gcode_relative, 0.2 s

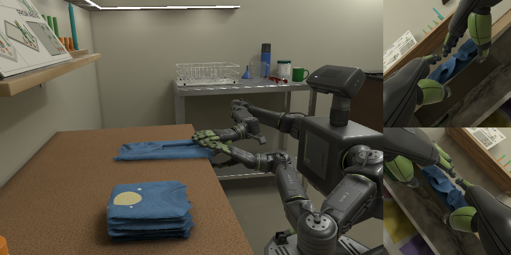R 490 -63 752, 66 13 -74, 64 43 64, 76, tips 13 55 118, 27 142 99, 4 151 105, -17 143 100, -38 123 85. L 490 32 750, 83 -12 -54, -51 23 -83, 67, tips 12 -54 118, 25 -133 108, 4 -139 113, -17 -136 106, -38 -123 85. Base. Camera 687 977 1187, -12 -95 -29, -99 13 -2

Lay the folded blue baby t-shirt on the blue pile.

T1 G91 G1 X7.0 Y-1.1 Z-1.8 A-1.6 B0.1 C0.4 S77.2
T1 M100 (thumb) -1.8 -0.8 -0.1
T2 G91 G1 X6.3 Y-0.2 Z-2.0 A0.2 B-2.8 C0.8 S68.6
T2 M100 (thumb) -0.1 1.4 0.5
